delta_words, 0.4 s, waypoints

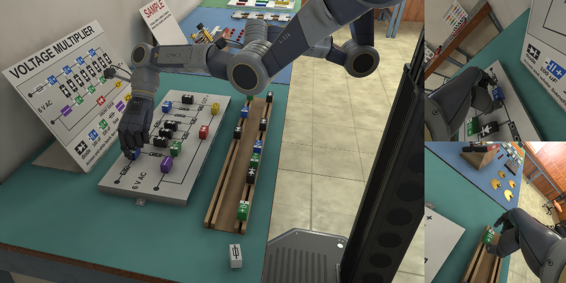R 131 520 1081, 0 100 0, 24 0 97, 29, tips 16 16 124, 15 78 125, 7 44 74, -10 40 66, -21 39 60. L -202 540 743, 0 100 -2, 24 2 97, 19, tips 15 -24 124, 15 -69 126, 7 -45 62, -10 -43 56, -22 -42 51. Base. Camera 583, 0 57 82, 100 0 0

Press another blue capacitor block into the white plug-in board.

R down 25 near 1 tipaway 0 close 9t500506500i500493500m500500500r500500500l499500499 L up 6 tipaway 0 open 4t500503500i500497500m500500500r500500500l500500500 B500500500
